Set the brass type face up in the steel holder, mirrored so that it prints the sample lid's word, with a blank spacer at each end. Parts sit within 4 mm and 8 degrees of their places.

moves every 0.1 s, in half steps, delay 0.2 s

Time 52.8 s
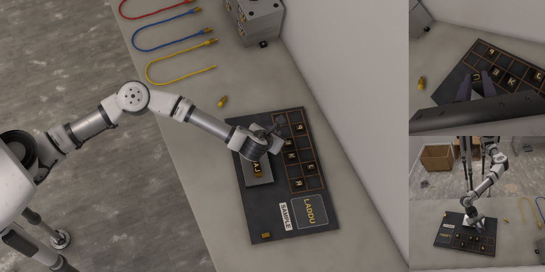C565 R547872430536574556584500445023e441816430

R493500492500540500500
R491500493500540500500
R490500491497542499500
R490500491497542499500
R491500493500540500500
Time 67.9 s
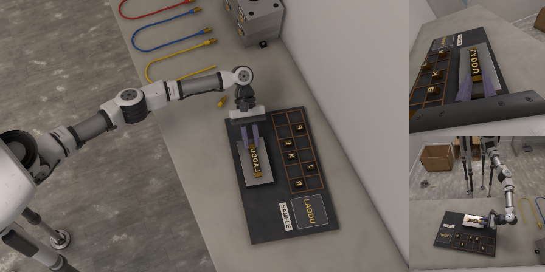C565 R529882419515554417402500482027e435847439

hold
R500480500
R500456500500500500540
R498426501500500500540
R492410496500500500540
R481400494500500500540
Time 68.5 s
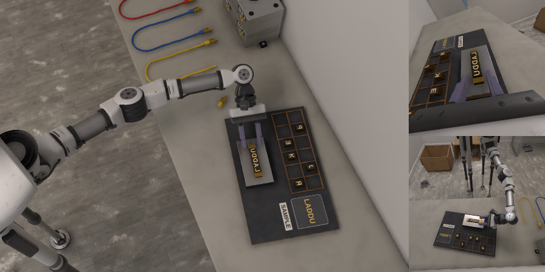C565 R529878419515554417402500482047e434846439

R467402491500500500534
R455416487e451474552
R447436483e444488550
R445462482e446502545
R445484484
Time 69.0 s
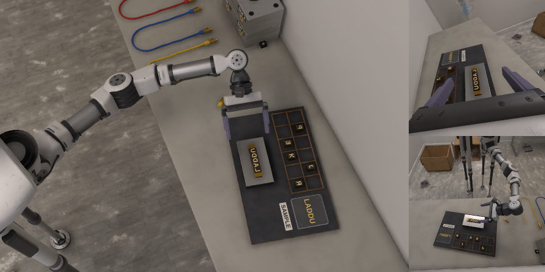C565 R524856418515555418402500482110e427838449

R445498484
R447498483
R454498485
R464500488
R474502492
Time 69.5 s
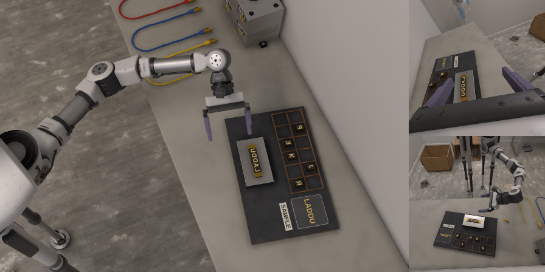C565 R509849413515555418402500482110e413841459

R483500495
hold
hold
hold
hold
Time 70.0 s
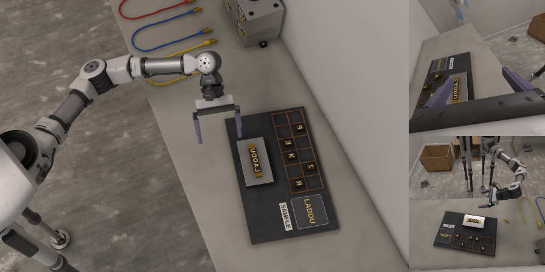C565 R502849411515555418402500482110e407843462

hold
hold
hold
hold
hold
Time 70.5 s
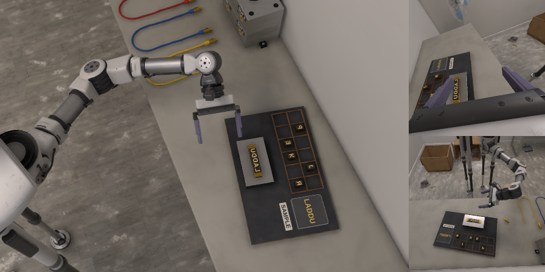C565 R502849411515555418402500482110e407843462

hold
hold
hold
hold
hold
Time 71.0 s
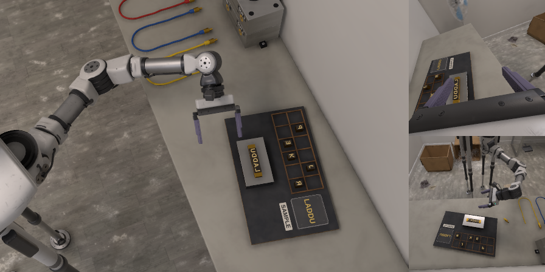C565 R502849411515555418402500482110e407843462

done
